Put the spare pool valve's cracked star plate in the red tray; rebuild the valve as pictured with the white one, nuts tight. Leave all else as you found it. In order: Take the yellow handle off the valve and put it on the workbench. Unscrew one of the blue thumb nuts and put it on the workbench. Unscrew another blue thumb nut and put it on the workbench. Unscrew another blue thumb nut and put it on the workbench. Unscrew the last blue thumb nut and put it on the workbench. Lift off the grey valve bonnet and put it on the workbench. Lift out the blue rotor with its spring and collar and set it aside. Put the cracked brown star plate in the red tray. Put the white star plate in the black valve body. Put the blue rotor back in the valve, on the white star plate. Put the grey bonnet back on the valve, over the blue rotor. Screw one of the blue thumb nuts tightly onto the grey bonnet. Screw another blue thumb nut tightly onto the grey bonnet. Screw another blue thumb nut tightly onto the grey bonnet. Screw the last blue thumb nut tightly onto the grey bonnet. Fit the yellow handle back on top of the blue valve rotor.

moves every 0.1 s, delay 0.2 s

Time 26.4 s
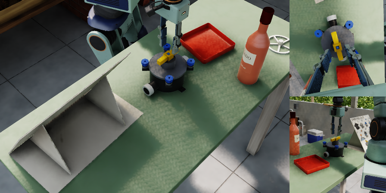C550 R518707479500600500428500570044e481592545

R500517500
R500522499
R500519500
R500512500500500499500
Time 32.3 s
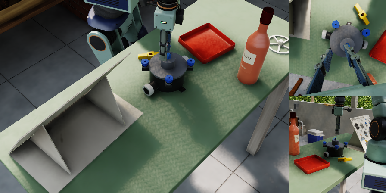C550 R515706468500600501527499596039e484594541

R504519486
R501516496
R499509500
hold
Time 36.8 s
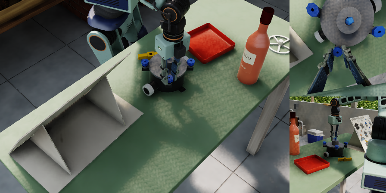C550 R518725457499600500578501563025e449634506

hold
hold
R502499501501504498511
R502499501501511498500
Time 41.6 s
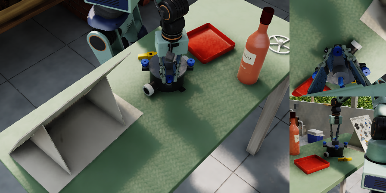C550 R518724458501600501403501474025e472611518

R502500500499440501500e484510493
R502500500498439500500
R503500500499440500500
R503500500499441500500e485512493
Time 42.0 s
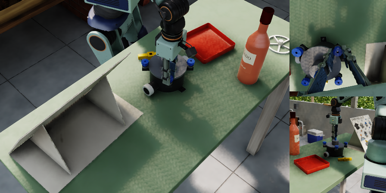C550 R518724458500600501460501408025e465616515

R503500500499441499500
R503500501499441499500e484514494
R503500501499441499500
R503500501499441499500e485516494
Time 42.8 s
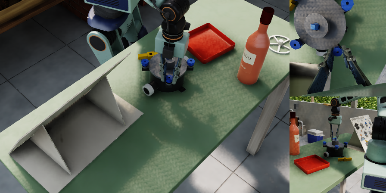C550 R518724457499600500598501479025e453628508

R502501502500440499500e489518494
R502501502500444500500
R502501501500465500500
R502501501500487500500
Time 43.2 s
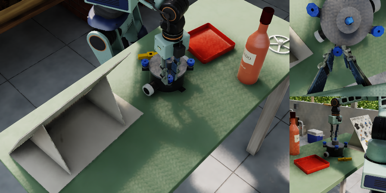C550 R518724457500600500578500562025e448634506

hold
hold
R502500501500504500511
R502500501500511500500
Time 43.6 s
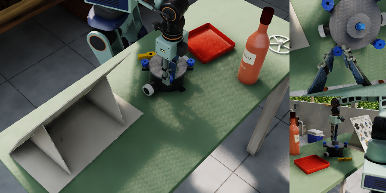C550 R518724457500600500563500577025e447637505

R502500501500530499500e502495502
R501500501500549499500
R499501501501558500500
R500500500501559500500e510484505
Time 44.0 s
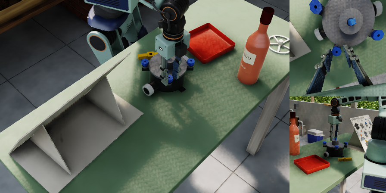C550 R519724458501600500584500554036e447635506

R500500500500560500500
R499500500500559500500
R500500500500560499500e511485507
R500500500500560499500
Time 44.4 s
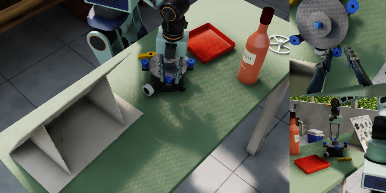C550 R519724458500600500595500469036e452628508

R499500500501559500500
R500499500501560500500e514486506
R501500500500559499500
R500500500500560500500
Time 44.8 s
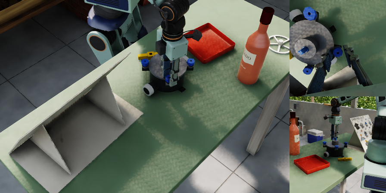C550 R519724458500600500537500407036e457621511

R500500500501559500500e516488507
R500500500500560499500
R499500500500559500500e515490507
R500499500500559500500
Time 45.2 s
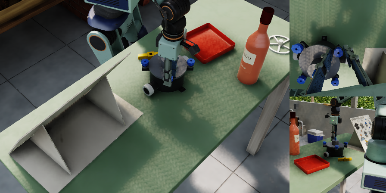C550 R519724458500600500450500413036e464616514

R500500500500560499500
R500500500500558499500e516492507
R500500500501559500500
R500500500501559500500
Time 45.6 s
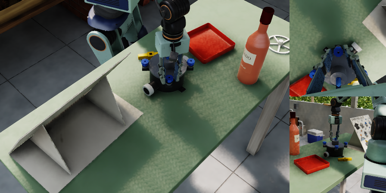C550 R519725458500600500401500485036e471611518

R500500500500560500500e515494507
R499499500500560500500
R499500500500559500500
R500500500500560500500
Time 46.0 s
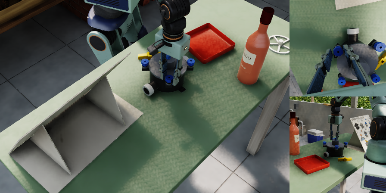C550 R519724458500600500425500566036e478609520

R500500501500559500500e514496506
R500500500499559500500
R500500500499560500500
R501500500500554499483
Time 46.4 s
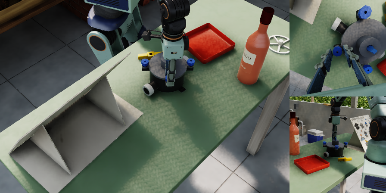C550 R519724458500600500505500600036e485607523

R500500500500531500500e505500502
R499500500500503500500
R500500501500473500500
R500500501500451501500
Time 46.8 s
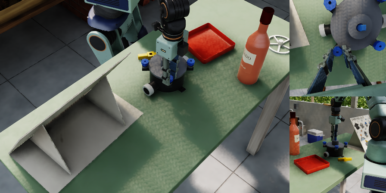C550 R519724458500600500560500580027e491606525

R500500500500442501492
R500500500500440500500e482503493
R500500500500440500500
R500500500500440501500
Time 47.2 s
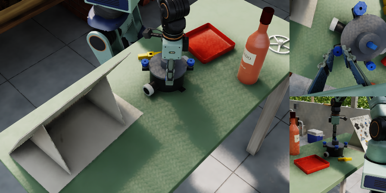C550 R519724458500600500494500600026e487607524

R500500500500441501500e483505493
R500500500500440501500
R501500499500441501500
R501500499500441501500e484507493
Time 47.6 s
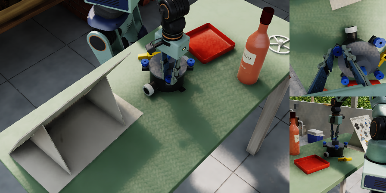C550 R519724458501600500418500558026e479608521

R501500499499441501500
R501500499499441501500
R502500499499440501500e484510492
R502500499499440501500
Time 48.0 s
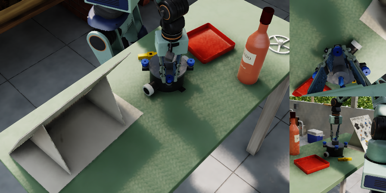C550 R518724458501600501403501474026e471611518

R502500499499440501500
R503500500498440500500e484511493
R503500500498441500500
R503500500498441500500
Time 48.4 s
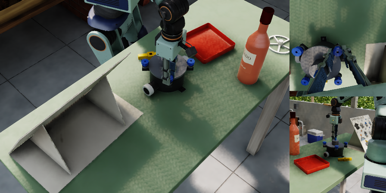C550 R518724458500600501461501408026e464615514

R503500500498441500500e485513494
R503500501499441499500
R503500501499440499500
R503499501499440499500e485514494
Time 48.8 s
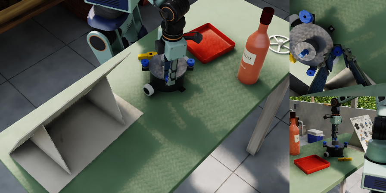C550 R518724457499600501546501411026e458621511

R503499501499439499500
R503498501500441499500e487516494
R503498502500441499500
R502498502500441499500e488516495
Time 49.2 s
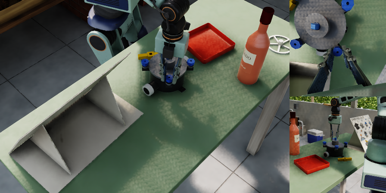C550 R518724457499600500598501480026e452628508

R502497502500441499500
R502497502500444499500e491515496
R502497502500464500500
R502497501500488499500
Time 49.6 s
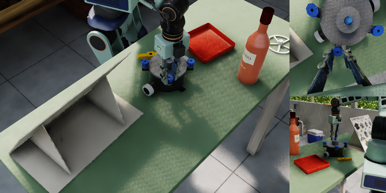C550 R518724457500600500578500562026e448634506

hold
hold
R502498501500503500510
R502500501500510500500
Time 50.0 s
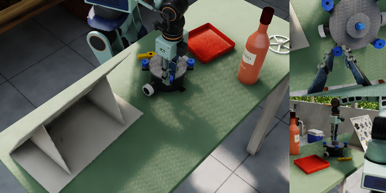C550 R518724457500600500564500577026e446637505

R501500501500527499500
R500500501501543499500e503491503
R499501501501551499500
R500501500501553500500
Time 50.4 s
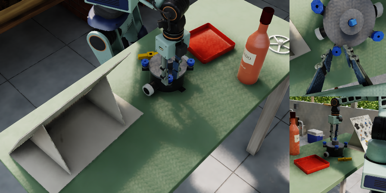C550 R519724458500600500582500557036e447635506

R500500500500552500500e509487505
R500500500500551500500
R499500500500552500500
R500499500500551500500
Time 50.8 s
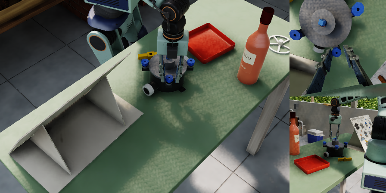C550 R519724458500600500599500483036e451630508

R500500500501552499500e510488505
R499500500501552499500
R499500500500552500500e511488506
R501500500500551500500
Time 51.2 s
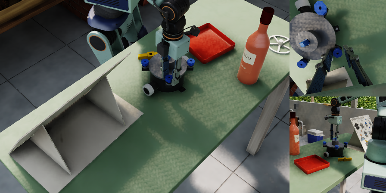C550 R519724458501600500559500419036e455623510

R500500500500552500500
R500499500500551500500
R500499500501552500500e513490505
R500500500500552499500
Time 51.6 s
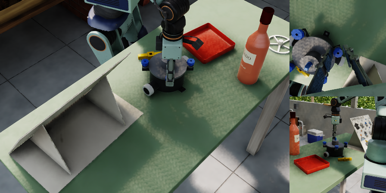C550 R519724458500600500485500401036e461618513

R499501500500551500500
R500500500500552500500e514492506
R500499500500552499500
R499500500500552499500
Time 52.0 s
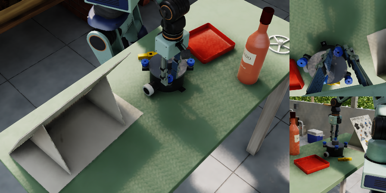C550 R519724458500600500420500439036e467613516

R500500500501552500500
R501500499500552500500e514495505
R500500500500551500500
R499500501500547500484
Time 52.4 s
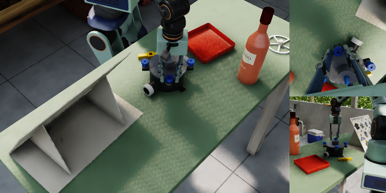C550 R519724458500600500401500513036e474610519

R500499500500527500500
R500500500500502500500
R500500499500476500500
R501500499500457500500e485505494
